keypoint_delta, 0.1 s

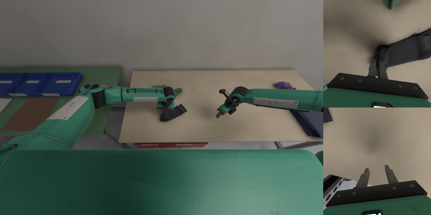R 401 647 354, 0 100 0, 87 0 50, 47. L 14 689 396, -11 99 0, 99 11 -9, 6. Base. Head 0 57. Camera 1547, 0 84 54, 100 0 0

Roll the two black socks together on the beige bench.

R500500500 L526494504474498499484495495 B500500500 E500500
